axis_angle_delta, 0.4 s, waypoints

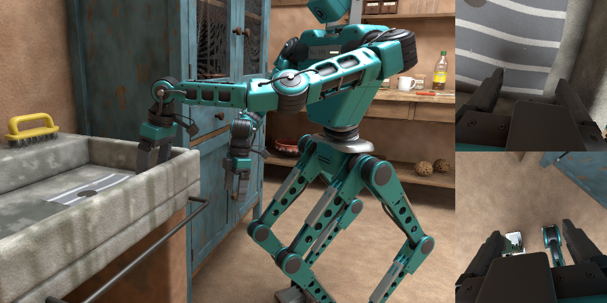R 363 -52 570, 9 -1 -100, -1 -100 1, 94. L 636 28 709, 17 -17 -97, -71 -71 0, 83. Camera 782 913 990, -36 -89 -26, -93 37 1

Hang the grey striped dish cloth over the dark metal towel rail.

right position: 0.0 0.0 -1.4
left position: 0.0 0.0 -1.4
